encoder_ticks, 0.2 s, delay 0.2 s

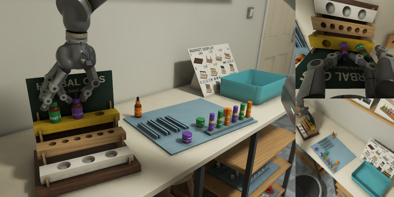R joints 8 45 19 80 -39 58 -46, 751 30 222, 17 -6 -98, 63 77 6, 21, tips 0 -23 176, 30 98 176, 0 22 178, -30 95 176. Torso joints 818. Base. Camera 297 629 475, 32 -89 -34, -94 -34 0
2142,2560,2268,2957,1601,2704,1520,21,0,-23,176,30,98,176,0,22,178,-30,95,176,818,0,0,2048

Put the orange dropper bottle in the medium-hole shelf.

2146,2521,2274,2938,1604,2769,1477,31,0,-29,176,30,115,165,0,26,178,-30,118,163,818,0,0,2048
